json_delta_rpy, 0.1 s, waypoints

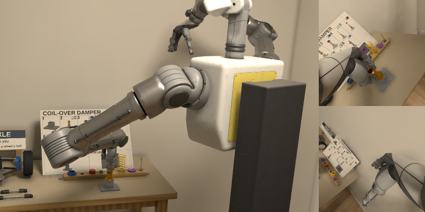R 525 -203 583, 0 0 -100, 100 0 0, 104, tips 9 -10 133, 25 112 135, 7 113 135, -11 113 131. L 550 127 91, 1 0 -100, -74 67 -1, 18, tips 16 -33 134, 26 -67 135, 7 -68 135, -11 -47 60. Base. Camera -839 1092 734, 74 -64 -21, -65 -76 6

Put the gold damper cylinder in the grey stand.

{"right": {"position": {"x": -0.3, "y": 0.5, "z": 0.2}, "rotation": {"roll": 0.0, "pitch": -0.1, "yaw": 0.0}, "thumb": {"thumb_x": 0.0, "thumb_y": 0.1, "thumb_z": 0.0}}, "left": {"position": {"x": 0.0, "y": -0.2, "z": -0.3}, "rotation": {"roll": 0.0, "pitch": 0.5, "yaw": 0.2}, "thumb": {"thumb_x": 0.1, "thumb_y": 0.4, "thumb_z": 0.0}, "index": {"index_x": -0.2, "index_y": -0.7, "index_z": 0.2}, "middle": {"middle_x": 0.0, "middle_y": -0.9, "middle_z": 0.0}, "ring": {"ring_x": 0.0, "ring_y": 0.7, "ring_z": 0.3}}, "base": {"forward": 0.8, "left": 0.3, "turn_left": 0.0}}
